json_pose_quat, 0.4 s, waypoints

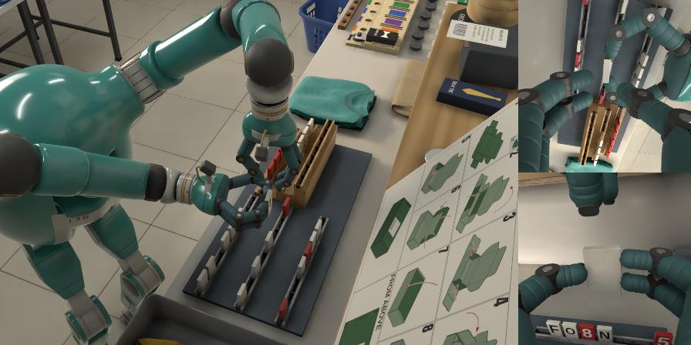R 553 166 242, 86 52 0, 52 -85 -2, 26, tips 0 -23 129, 12 20 130, -12 21 130. L 548 167 307, 2 1 -100, -86 -51 -2, 21, tips 0 20 145, 12 -19 146, -12 -19 146. Camera 992 -318 963, -50 51 -70, 72 70 0
{"right": {"position": [0.553, 0.166, 0.242], "rotation": [0.198, -0.685, -0.183, -0.677], "gripper": 0.026, "thumb": [0.000, -0.023, 0.129], "index": [0.012, 0.020, 0.130], "middle": [-0.012, 0.021, 0.130]}, "left": {"position": [0.548, 0.167, 0.307], "rotation": [0.009, -0.869, 0.494, -0.006], "gripper": 0.021, "thumb": [0.000, 0.020, 0.145], "index": [0.012, -0.019, 0.146], "middle": [-0.012, -0.019, 0.146]}}

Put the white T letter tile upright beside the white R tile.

{"right": {"position": [0.554, 0.166, 0.242], "rotation": [0.199, -0.685, -0.182, -0.677], "gripper": 0.012, "thumb": [0.000, -0.021, 0.129], "index": [0.012, 0.016, 0.129], "middle": [-0.012, 0.018, 0.130]}, "left": {"position": [0.550, 0.164, 0.265], "rotation": [0.007, -0.866, 0.500, -0.002], "thumb": [0.000, 0.019, 0.144], "middle": [-0.012, -0.018, 0.146]}}
